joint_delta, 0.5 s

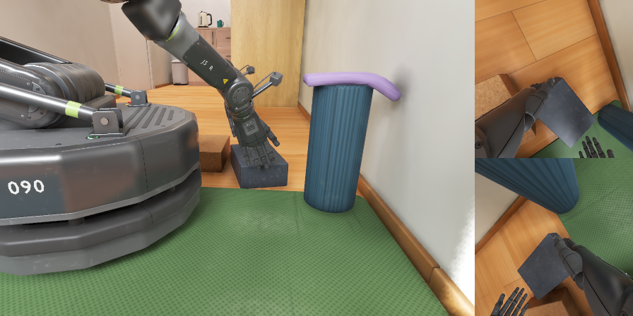R joints 28 -2 -37 57 28 -21 97, 426 93 169, 16 93 -33, 37 -36 -85, 28, tips 55 104 74, 27 143 97, 4 151 106, -18 145 98, -40 120 89. L joints 24 23 -7 61 68 -48 53, 440 261 167, 13 -89 -43, -28 -45 85, 29, tips 56 -104 75, 26 -141 100, 4 -153 102, -18 -145 97, -39 -121 88. Torso joints 7. Camera 243 -662 372, 16 93 -34, 98 -17 0

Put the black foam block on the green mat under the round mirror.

R599465354302585628553501t500500501i500500500m500503496r500500500l500502497 L540452486404502541445499t500500500i500497495m500500500r500500500l499498497
